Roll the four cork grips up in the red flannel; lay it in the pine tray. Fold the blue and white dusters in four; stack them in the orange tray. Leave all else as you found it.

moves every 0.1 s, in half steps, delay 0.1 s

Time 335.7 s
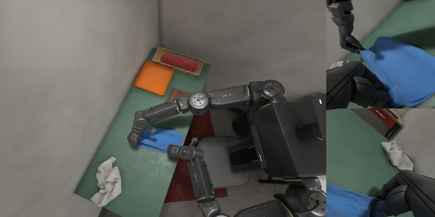C567 R465737296505600504442506419000t513533605i519541605m507541607r490538602l477540592e539680330 L516738284500600500595500468000t515467606i517456606m507458607r489462602l477460592e548673206

R431516580516518510500
R472504471488500489500
R432518582517518508500e496482583
R474506471488498489500e496488524
R435520581517516508500e495482585
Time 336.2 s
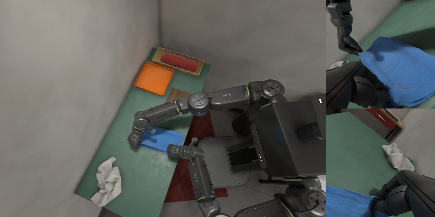C567 R466737294506600501443504418000t513533605i519541605m507541607r490538602l477540592e540680328 L516738284500600500595500468000t515467606i517456606m507458607r489462602l477460592e548673206

R474506471488498489500e496490524
R433518580517518508500e497482586
R470504470488504491500
R442518508508508508500
R426512558505536512500
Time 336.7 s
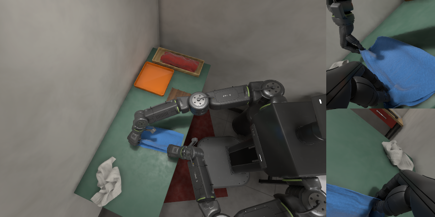C567 R465738297505600504441506419000t513533605i519541605m507541607r490538602l477540592e539680330 L516738284500600500595500468000t515467606i517456606m507458607r489462602l477460592e548673206

R418512589510550517500
R440508570498554516500
R466506531490546514500
R476506513491538512500
R481504503491528510500e505452588
